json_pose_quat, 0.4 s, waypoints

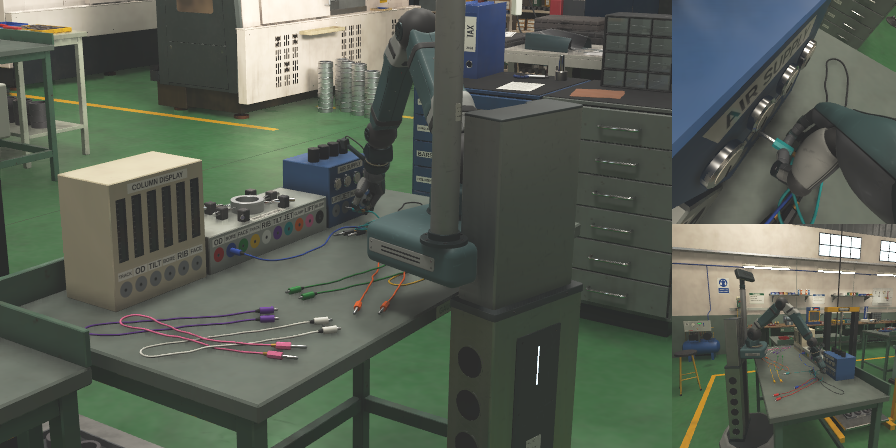R 581 -176 30, 17 49 -85, 27 -86 -44, 0, tips 18 40 104, 18 60 107, 7 45 62. Base. Camera -1358 1534 767, 73 -62 -28, -65 -76 0
{"arm": {"position": [0.581, -0.176, 0.030], "rotation": [0.243, -0.956, -0.111, -0.117], "gripper": 0.000, "thumb": [0.018, 0.040, 0.104], "index": [0.018, 0.060, 0.107], "middle": [0.007, 0.045, 0.062]}, "base": [0.000, 0.000, 0.000]}

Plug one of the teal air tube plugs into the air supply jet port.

{"arm": {"thumb": [0.021, 0.059, 0.091], "index": [0.023, 0.040, 0.094]}}
